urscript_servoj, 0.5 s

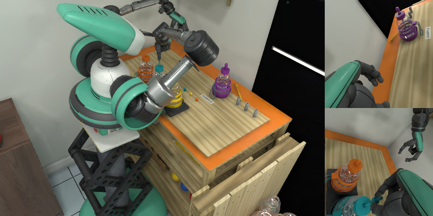R joints 137 14 -107 110 98 -44 50, 368 147 1120, 1 2 -100, 64 77 2, 4, tips 15 33 124, 16 59 126, 6 44 66, -10 42 58, -22 41 53. L joints 112 47 -106 53 129 -69 -49, 630 328 1095, 0 0 -100, -64 77 0, 40, tips 15 -19 124, 23 -74 125, 6 -74 125, -10 -40 66, -21 -39 59. Torso joints 281. Base. Camera -330 -858 1848, 44 61 -66, 82 -57 2
servoj([2.3955, 0.2363, -1.8736, 1.9227, 1.7174, -0.7636, 0.8755]) # right
rq_move(245) # right
set_thumb([0.015, 0.033, 0.124]) # right
set_index([0.016, 0.059, 0.126]) # right
set_middle([0.006, 0.044, 0.066]) # right
set_ring([-0.010, 0.042, 0.058]) # right
set_little([-0.022, 0.041, 0.053]) # right
servoj([1.9610, 0.8266, -1.8528, 0.9337, 2.2459, -1.1999, -0.8613]) # left
rq_move(149) # left
set_thumb([0.015, -0.019, 0.124]) # left
set_index([0.023, -0.074, 0.125]) # left
set_middle([0.006, -0.074, 0.125]) # left
set_ring([-0.010, -0.040, 0.066]) # left
set_little([-0.021, -0.039, 0.059]) # left
set_torso([0.281])
set_base([0.000, 0.000, 0.0000])

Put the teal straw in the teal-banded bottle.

servoj([2.3635, 0.1976, -1.9583, 1.9645, 1.5734, -0.6774, 1.0026]) # right
rq_move(255) # right
set_thumb([0.016, 0.040, 0.123]) # right
set_index([0.017, 0.053, 0.124]) # right
set_middle([0.006, 0.044, 0.065]) # right
set_little([-0.021, 0.041, 0.052]) # right
servoj([1.9614, 0.8270, -1.8529, 0.9346, 2.2456, -1.1997, -0.8608]) # left
set_thumb([0.015, -0.020, 0.124]) # left
set_index([0.023, -0.075, 0.125]) # left
set_ring([-0.011, -0.040, 0.066]) # left
set_little([-0.021, -0.040, 0.060]) # left
